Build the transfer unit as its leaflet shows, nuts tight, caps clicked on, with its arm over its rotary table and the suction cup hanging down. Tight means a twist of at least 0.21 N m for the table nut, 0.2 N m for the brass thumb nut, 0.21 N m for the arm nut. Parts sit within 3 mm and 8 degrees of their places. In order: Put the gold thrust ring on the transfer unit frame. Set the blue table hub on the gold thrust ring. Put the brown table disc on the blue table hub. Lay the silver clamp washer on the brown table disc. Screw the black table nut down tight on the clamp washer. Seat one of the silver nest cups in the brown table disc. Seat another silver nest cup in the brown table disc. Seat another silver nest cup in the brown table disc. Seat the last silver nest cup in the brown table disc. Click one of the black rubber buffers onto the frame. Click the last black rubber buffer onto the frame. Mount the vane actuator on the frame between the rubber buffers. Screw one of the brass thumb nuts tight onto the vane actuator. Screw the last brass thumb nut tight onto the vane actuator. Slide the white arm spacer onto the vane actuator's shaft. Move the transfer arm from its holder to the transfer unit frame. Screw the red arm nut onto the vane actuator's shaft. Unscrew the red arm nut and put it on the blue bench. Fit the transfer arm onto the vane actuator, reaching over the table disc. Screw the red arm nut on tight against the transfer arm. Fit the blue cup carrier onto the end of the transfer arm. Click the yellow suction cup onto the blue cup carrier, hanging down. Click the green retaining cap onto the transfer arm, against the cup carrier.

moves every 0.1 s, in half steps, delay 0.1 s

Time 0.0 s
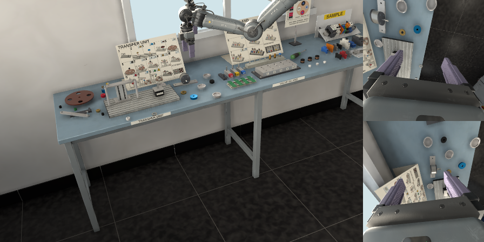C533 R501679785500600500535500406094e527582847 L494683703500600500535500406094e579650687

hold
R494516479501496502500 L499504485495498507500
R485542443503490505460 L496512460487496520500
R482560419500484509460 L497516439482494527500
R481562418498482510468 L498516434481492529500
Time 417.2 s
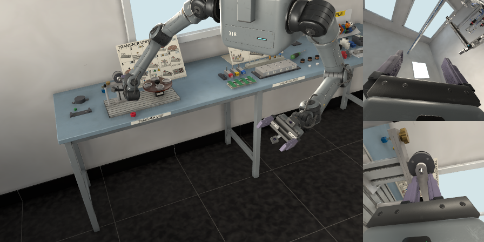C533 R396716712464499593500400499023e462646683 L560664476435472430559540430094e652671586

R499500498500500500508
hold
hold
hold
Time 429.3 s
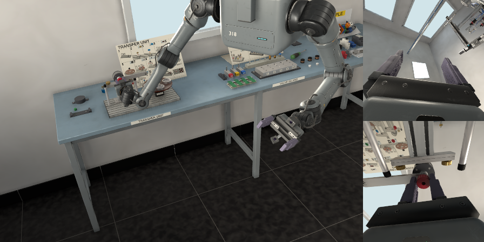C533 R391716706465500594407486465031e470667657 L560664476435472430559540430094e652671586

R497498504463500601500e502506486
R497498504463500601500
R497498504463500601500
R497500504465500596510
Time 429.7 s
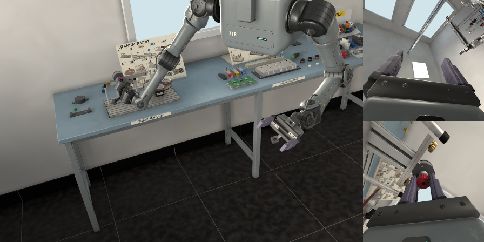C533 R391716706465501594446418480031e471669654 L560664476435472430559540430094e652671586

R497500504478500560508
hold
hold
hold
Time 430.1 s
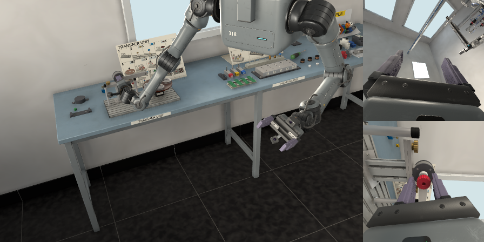C533 R390716707465500594479403492041e471669653 L560664477435472430559540430094e652671586

R502500499500500500500
hold
hold
hold
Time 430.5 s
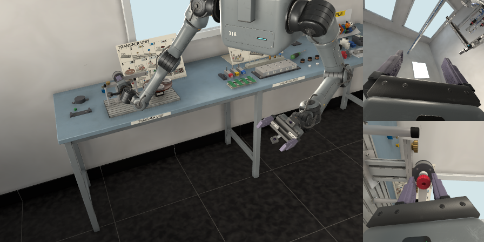C533 R391716707465500594479403492039e471669653 L560664476435472430559540430094e652671586

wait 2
R500500500517500458500
R500500500533500414500e498494514
R500500500537500399500
R500500500537502399500
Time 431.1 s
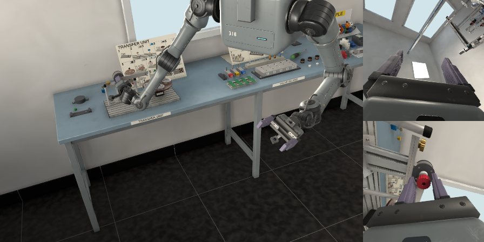C533 R391716707464500593442422478039e470668655 L560664476435472430559540430094e652671586

R500500500537502399500
R500500500537500399500e495492522
R501500502539500398500
R498500501539500398500
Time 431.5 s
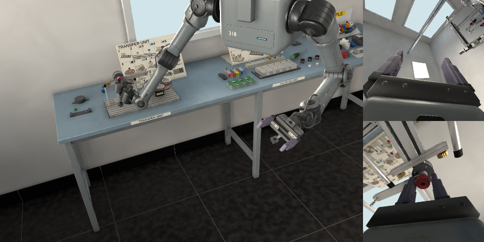C533 R391716707465500594407493465039e470667659 L560664476435472430559540430094e652671586

R499500498537500399500e491484527
R500500500537500399500
R499500503537500399500
R500500500537500399500
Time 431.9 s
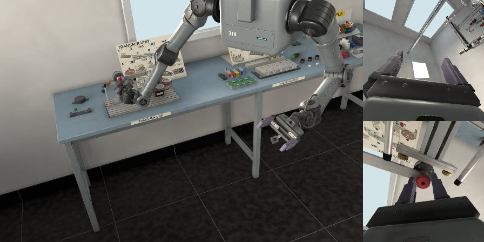C533 R391716707465500593432568474039e468663664 L560664477435472430559540430094e652671586

R500500500537500399500e483472533
R498500501539502398500
R498498501539502400500
R500500500537500399500
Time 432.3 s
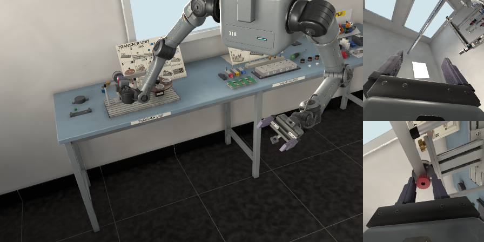C533 R390716707465500594501600501039e464657671 L560664477435472430559540430094e652671586

R500500500537500399500
R500500500537500399500
R500500500535502400500
R500500500538502401500
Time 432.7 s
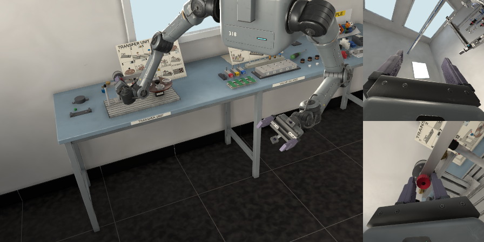C533 R391716707465500594570567526039e462651677 L560664476435472430559540430094e652671586

R500500500538500401500
R500500500537500399500
R498500501537500399500
R500500500537500399500
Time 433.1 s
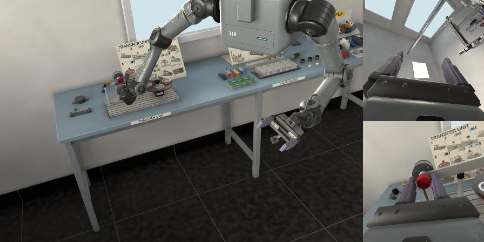C533 R390716707465499594593491535039e461647680 L560664476435472430559540430094e652671586

R500500500537502399500
R500500500537502399500
R500500500537500399500
R500500500537500399500
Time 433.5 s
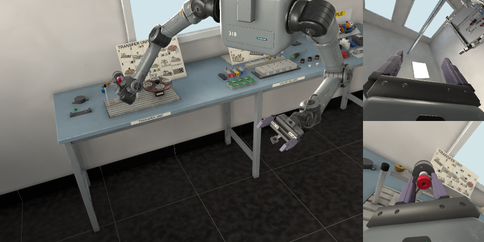C533 R391716707465500594557421521039e461646681 L560664476435472430559540430094e652671586

R500500500536502402500
R500500500536502402500
R500500500537500399500
R500500500537500399500
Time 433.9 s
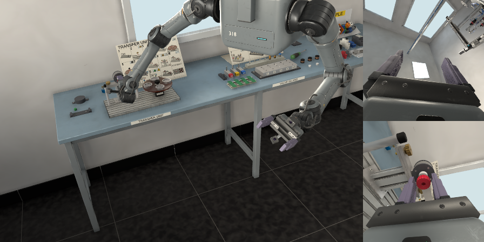C533 R391716707465500594485401494039e460647679 L560664476435472430559540430094e652671586

R500500500537500399500e493504486
R500502500535502404500
R500502500522502442500
R499500498506500481500
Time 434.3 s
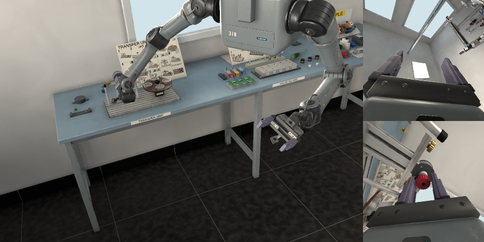C533 R391716707465500594425440472039e458648675 L560664476435472430559540430094e652671586

hold
R501500502500500500461
hold
hold
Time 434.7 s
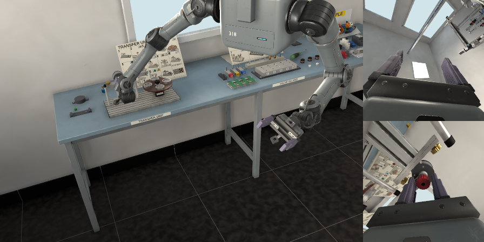C533 R391716707465500594423443471039e458648675 L560664476435472430559540430094e652671586

hold
hold
hold
hold
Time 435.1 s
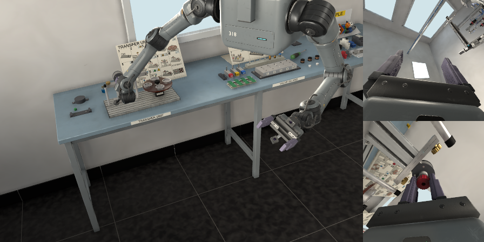C533 R391716707465500594423443471030e458648675 L560664476435472430559540430094e652671586

hold
R500500500484500544500
R500500500468500588500
R500500500463500601500
R500500500463500601500
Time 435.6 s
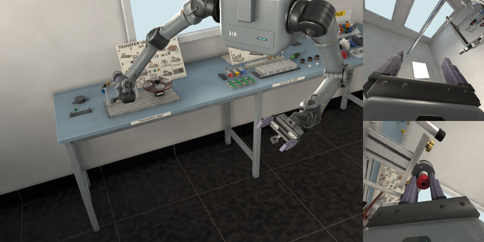C533 R391716707465500594454413483030e460647678 L560664476435472430559540430094e652671586

R500500500463500601500
R500500500464500603500
R500500500464500603500
R500500500464500603500
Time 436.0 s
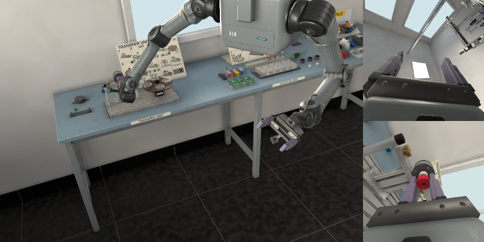C533 R391716707465500594528405511030e461646681 L560664477435472430559540430094e652671586

R500500500463500601500
R500500500463500601500
R500500500464500603500
R500502500462500604500
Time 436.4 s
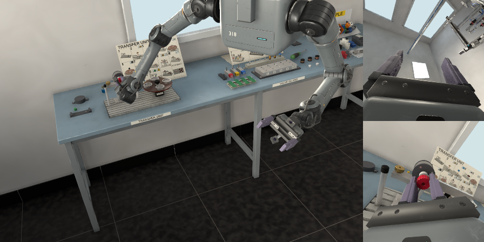C533 R391716707464500593584457532030e461646681 L560664476435472430559540430094e652671586

R498502501461500602500e503518483
R497502499463500601500
R497502499461500602500
R497502499461500602500
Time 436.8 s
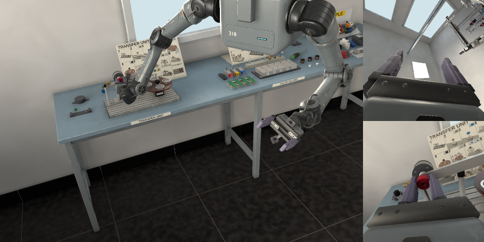C533 R391716707465500593587538533030e462650678 L560664476435472430559540430094e652671586

R497502499461500602500
R497500499461500602500
R497500499463500601500
R497500499463500601500
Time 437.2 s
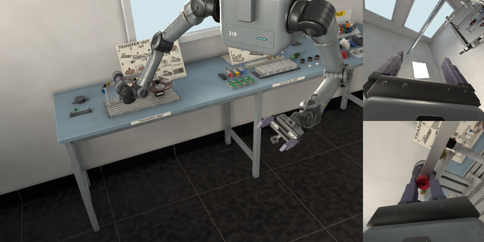C533 R391716707465500594533594512030e464655673 L560664476435472430559540430094e652671586

R497500499463500601500
R497500499462500604500
R497500499462500604500
R497500499463500601500
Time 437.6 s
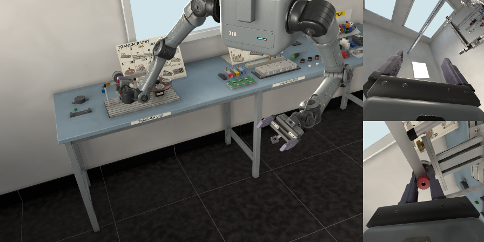C533 R391716707465500594458589484030e467662666 L560664476435472430559540430094e652671586

R497498499463500601500
R497498499463500601500
R497498499463500601500
R497498499463500601500e505510478
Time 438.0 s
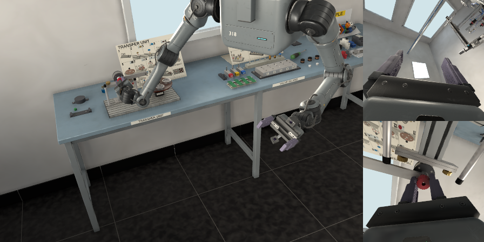C533 R391716707465501593410528466030e470666660 L560664476435472430559540430094e652671586

R497498499463500601500
R499498498463502601500
R500498500464502603500
R500498500462502604500e500506482
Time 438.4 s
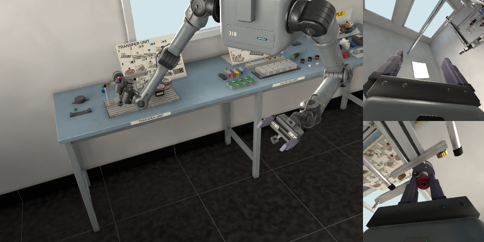C533 R390716707464500593420448470030e470668655 L560664476435472430559540430094e652671586

R500498500461500602500
R500500500466500593510
R500500500479502557509
R500500500493500521500
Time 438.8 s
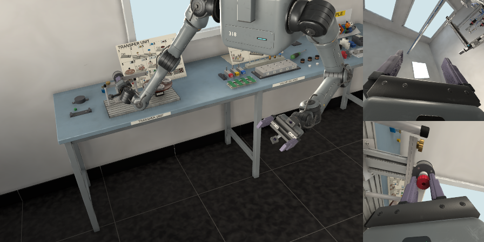C533 R390716707465500594475404491030e471669653 L560664476435472430559540430094e652671586

hold
hold
hold
hold
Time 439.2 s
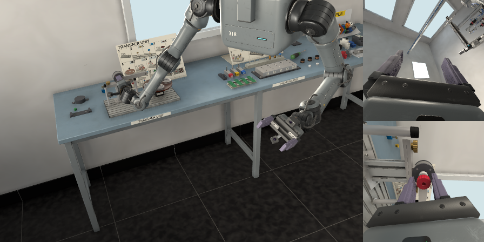C533 R390716707465500593479403492039e471669653 L560664476435472430559540430094e652671586

hold
R500500500516500456500
R500500500532502412500
R500500500537502399500e497492517
R499498498537500399500
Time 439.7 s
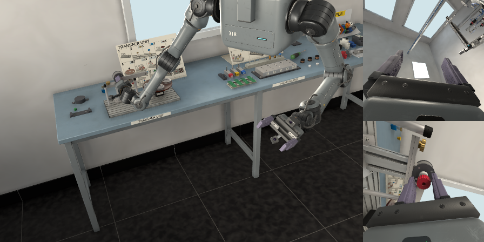C533 R390716707465500594441422478039e470668654 L560664476435472430559540430094e652671586

R501500502537500399500
R501500502537500399500
R500500500539500398500e495490522
R498500501539500398500
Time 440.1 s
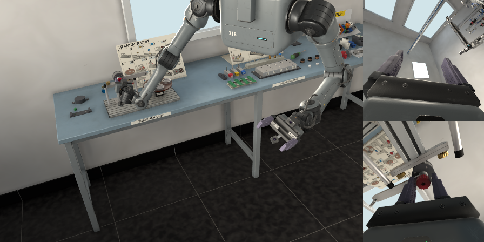C533 R391716707465500594407493465039e470667659 L560664476435472430559540430094e652671586

R498500501537500399500
R500500500537500399500
R500500500537500399500e489480528
R500500500538502401500
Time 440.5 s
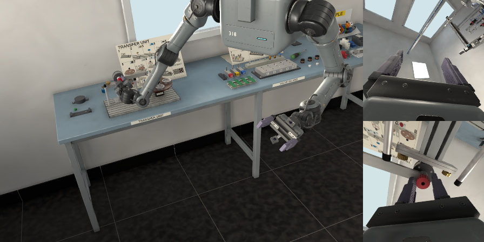C533 R390716707464500593432568474039e468663664 L560664476435472430559540430094e652671586

R498498501539502400500
R500500500537500399500e483468538
R501500502537500399500
R499498503537500399500
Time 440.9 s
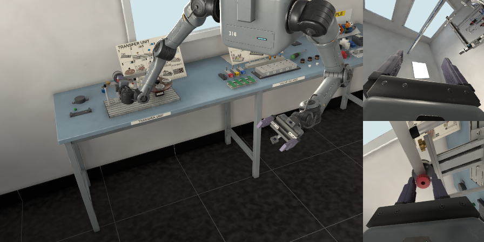C533 R390716707465500594501600500039e465657671 L560664476435472430559540430094e652671586

R499500498537502399500
R499500498537502399500
R500500500537500399500
R501500502537500399500
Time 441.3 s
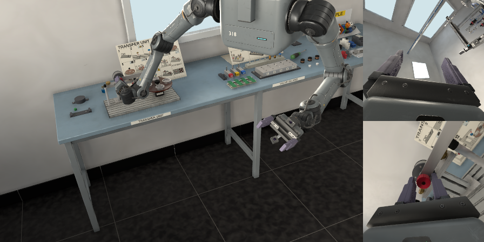C533 R390716707465500594569567526039e462651677 L560664476435472430559540430094e652671586

R500500500537500399500
R500500500537500399500
R500500500537500399500
R500502500538502401500
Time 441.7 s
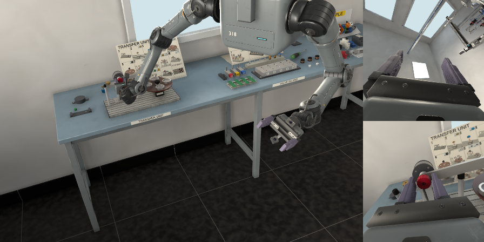C533 R390716707464500593593491535039e462647680 L560664476435472430559540430094e652671586

R500500500538502401500
R500500500537500399500
R498500501535500400500
R500500500537502399500
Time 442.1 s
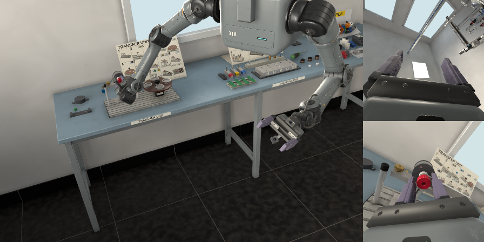C533 R390716707464500593557421521039e461646681 L560664476435472430559540430094e652671586

R500500500537500399500
R500500500537500399500
R500500500537500399500
R499500498537502399500e495504489
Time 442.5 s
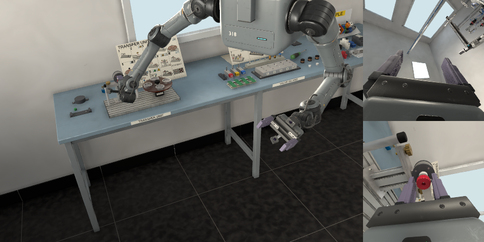C533 R390716707464500593484401494039e460646679 L560664476435472430559540430094e652671586

R500500500538502401500
R500502500534500407500
R500502500521500443500
R500500500508500480500
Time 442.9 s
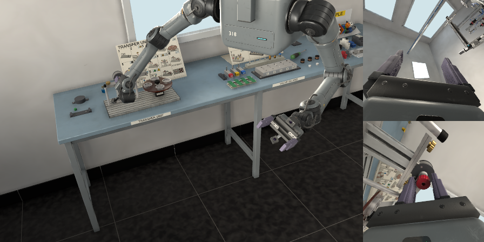C533 R390716707465500593426440472039e459647676 L560664476435472430559540430094e652671586

hold
R500500500498500501461
hold
hold
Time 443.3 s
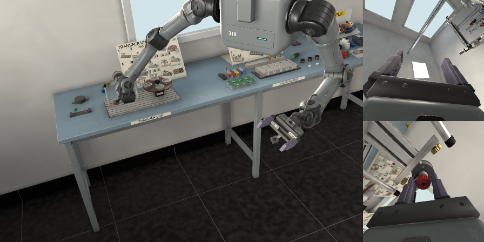C533 R390716707464500593423443471039e459647676 L560664476435472430559540430094e652671586

hold
hold
hold
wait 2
R500500500484500544500
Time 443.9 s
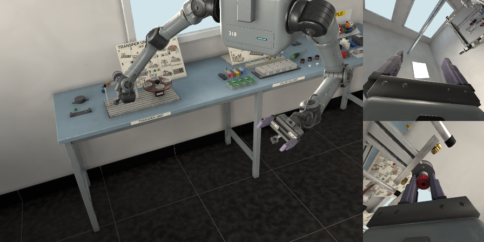C533 R390716707465500594423443471031e459647676 L560664476435472430559540430094e652671586

R500500500469500587500
R500500500462500599500
R500500500463500601500
R500500500463500601500
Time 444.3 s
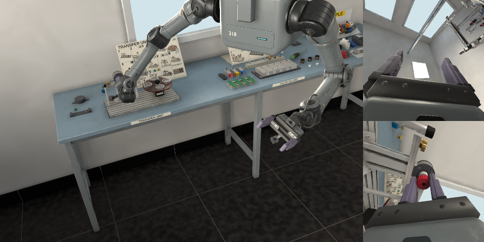C533 R390716707465500594472405489031e460646679 L560664476435472430559540430094e652671586

R500500500463500601500
R500500500463500601500
R500500500463500601500
R500500500463500601500
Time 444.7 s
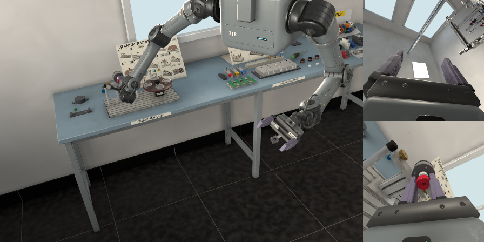C533 R390716707465500594546413518031e461646681 L560664476435472430559540430094e652671586

R500500500463500601500
R500502500464500603500
R499502498464500603500
R499502498463500601500
